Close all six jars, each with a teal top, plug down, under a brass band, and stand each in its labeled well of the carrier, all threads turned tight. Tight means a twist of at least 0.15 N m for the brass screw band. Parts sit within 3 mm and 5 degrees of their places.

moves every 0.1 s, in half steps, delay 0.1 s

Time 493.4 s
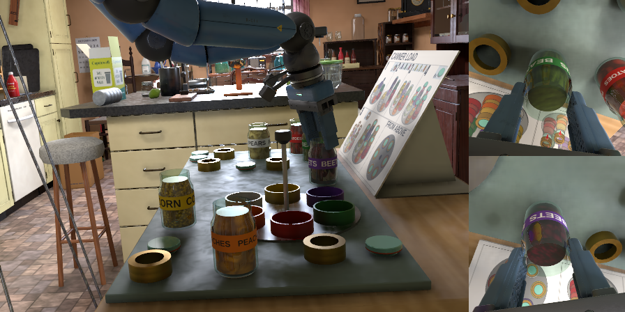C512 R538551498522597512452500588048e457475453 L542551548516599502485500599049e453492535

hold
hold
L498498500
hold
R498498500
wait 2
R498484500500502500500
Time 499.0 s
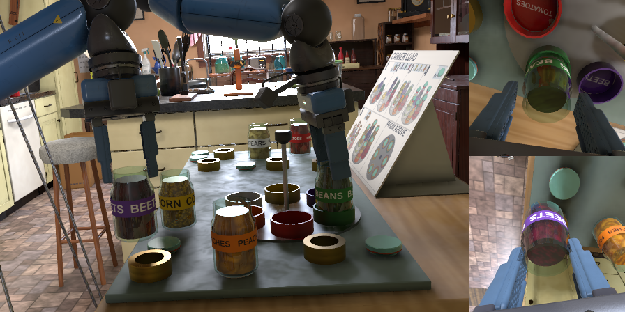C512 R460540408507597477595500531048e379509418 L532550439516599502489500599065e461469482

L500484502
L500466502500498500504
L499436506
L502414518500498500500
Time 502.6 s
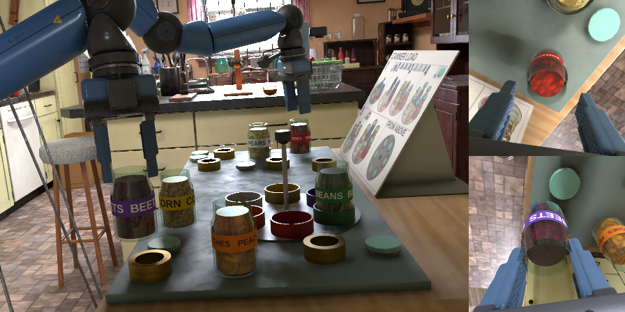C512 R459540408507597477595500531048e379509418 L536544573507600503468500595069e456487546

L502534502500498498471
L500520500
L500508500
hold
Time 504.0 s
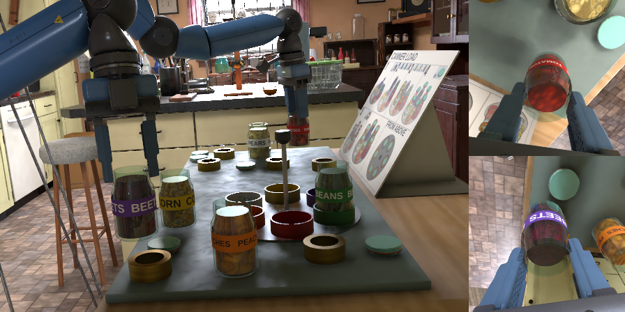C512 R460540408507597476595500531048e379509418 L534544567508600503469500595048e453491543

L464492395500506500500
L464492395500506500500
L464492397500506502500
L464492397498506502500
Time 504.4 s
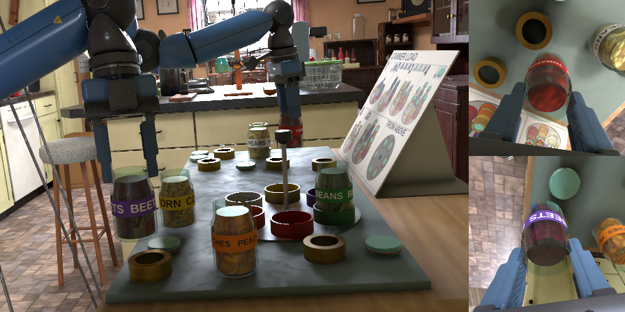C512 R460540408507597477595500531048e379509418 L527541545508600503474500596048e444498533

L466490397498506500500
L464490395500506500500
L464490395500506500500
L466492395498508500500
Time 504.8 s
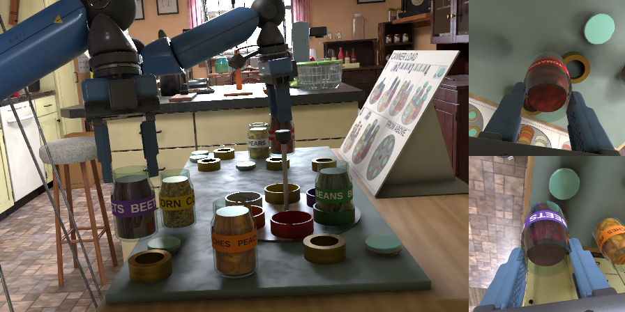C512 R460540408507597476595500531048e379509418 L519540522508600502478499598048e437502525

L466492395498508500500
L468494395500506500500
L470494396500506500500
L470496396498506500500
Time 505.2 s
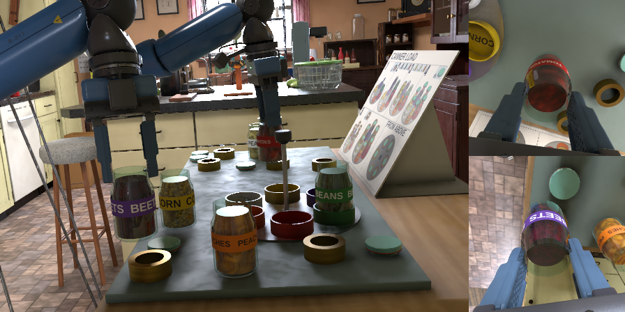C512 R460540408507597476595500531048e379509418 L512539498508600502483500599048e433503517

L472498394498506500500
L474500392500506500500
L478502392500508500500
L480504393498508500500
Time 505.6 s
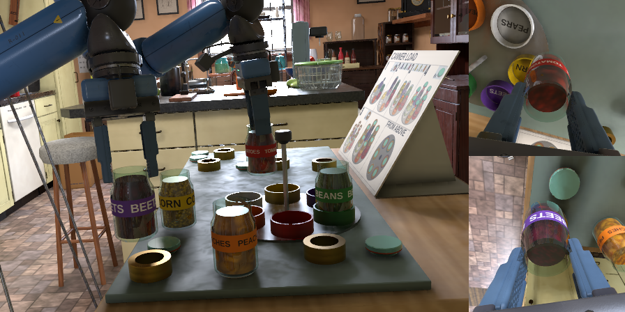C512 R460540408507597476595500531048e379509418 L506539475508600502488499599048e432502509

L484506393498506500500
L488506393500506500500
L504504393500508500500
L520502396498508500500
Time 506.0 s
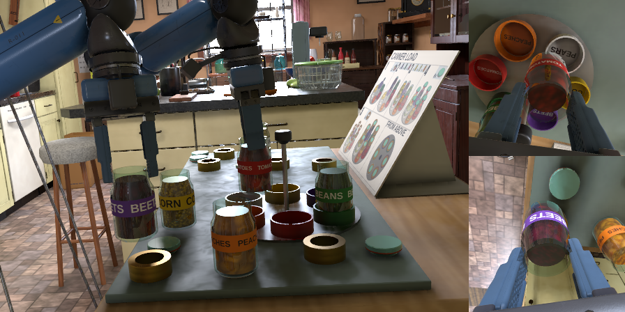C512 R460540408507597476595500531048e379509418 L502541451508600501493499600048e435498499

L540498412498508500500
L556494430498508500500
L552492457
L537492482500502498500
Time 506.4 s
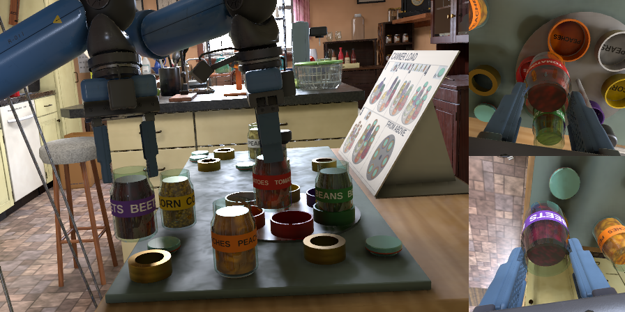C512 R460540408507597477595500531048e379509418 L510541431507600501499499600048e446485485

L518494498500502498500
L506494501
hold
hold
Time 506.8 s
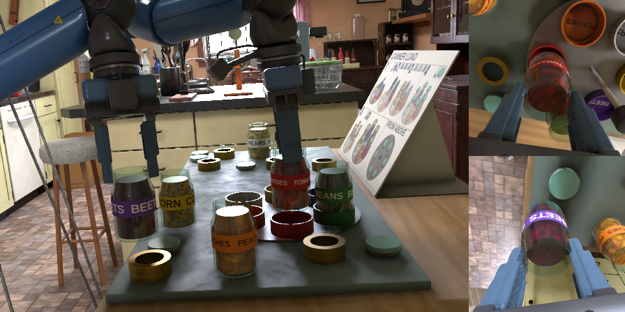C512 R460540408507597477595500531048e379509418 L515541429508600500500500600048e450480482

hold
hold
L500498500
L500498500
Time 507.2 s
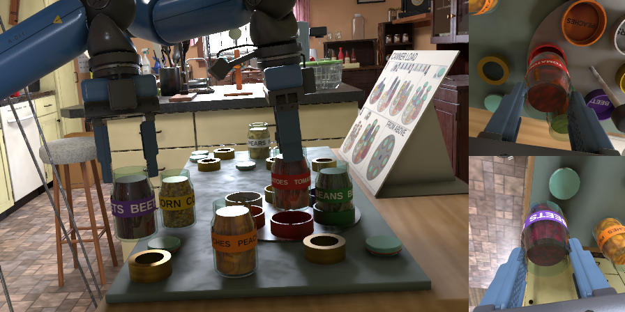C512 R460540408507597477595500531048e379509418 L515541429508600500500500600048e450480482

hold
hold
L496506500
L496518500
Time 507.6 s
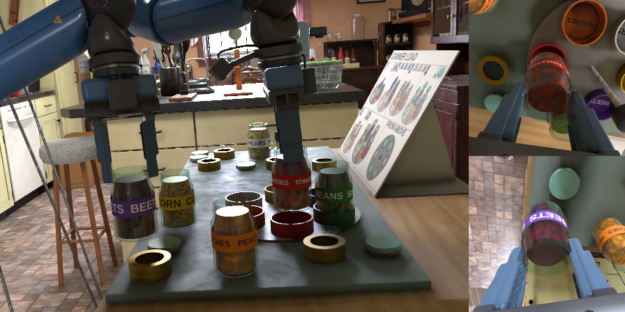C512 R460540408507597477595500531048e379509418 L515541429508600500500500600048e450479482

L496530500
L498532500498500498500
L498530500
L498522502500500500500
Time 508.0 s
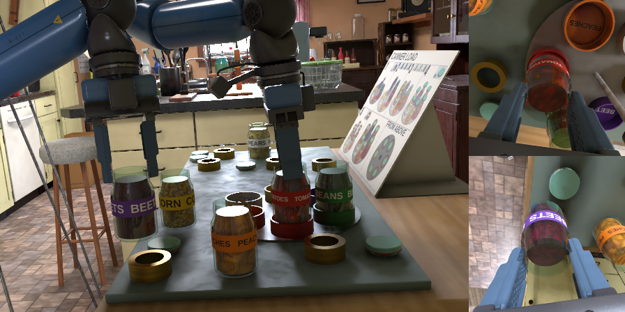C512 R460540408507597477595500531048e379509418 L514548429509600500500500600048e450480482

L500510500
hold
hold
hold
L500498500
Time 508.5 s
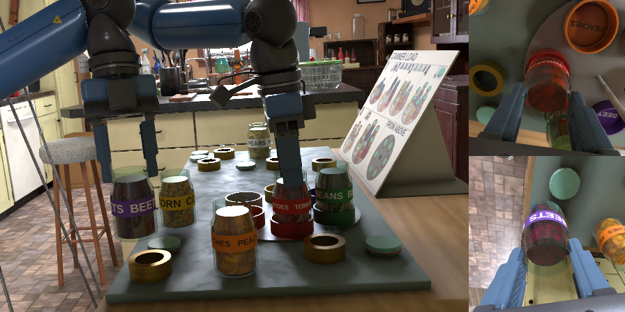C512 R459540408507597477595500531048e379509418 L515550429508600500500500600048e450479481

hold
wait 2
L500500500500500500517
hold
hold
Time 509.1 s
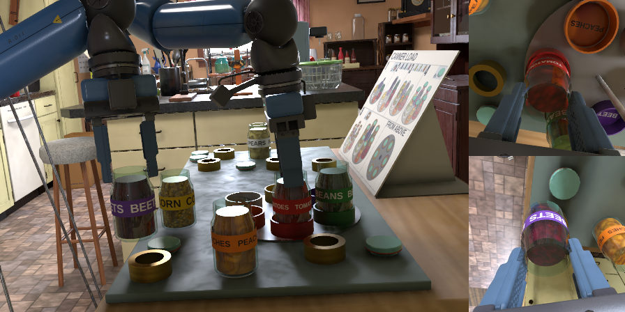C512 R459540408507597477595500531048e379509418 L515550429508600500500500600048e451479481

hold
hold
hold
L498492502
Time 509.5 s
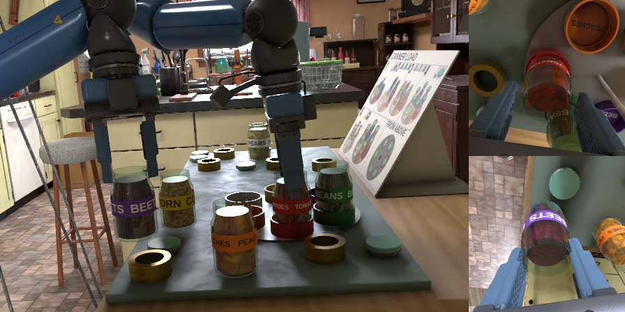C512 R460540408507597477595500531048e379509418 L515550429508600500500500600065e451479481

L496480502500498500500
L496458504500494500500
L497422508500490500500
L494400521500484500500
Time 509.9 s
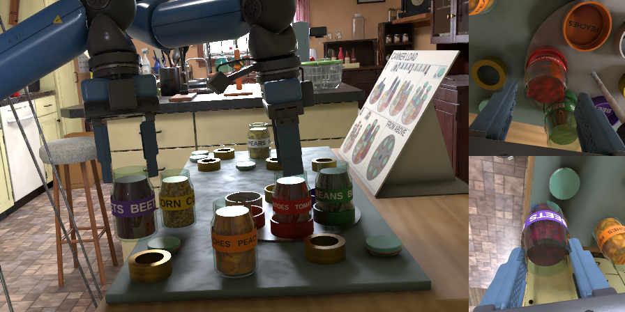C512 R460540408507597477595500531048e379509418 L514543429508600500497500600065e449480482

L484400548500474502500
L477418577498464502500
L472454603496458500500
L467490618496456496500
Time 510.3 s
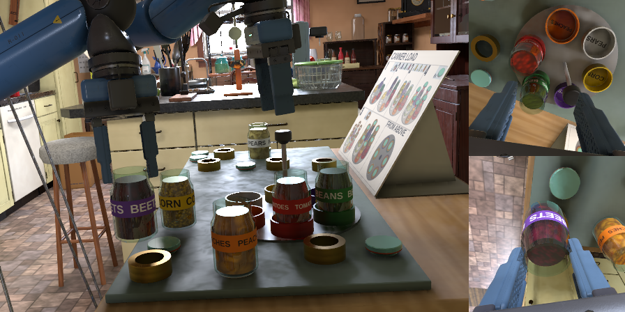C512 R460540408507597477595500531048e379509418 L511524442508600500476502597065e446486488

L465514622493458495500
R503498506 L465526620493460493500
R511498513500498498500 L467530620493460495500
R525498528500494498500 L467530620496458498500
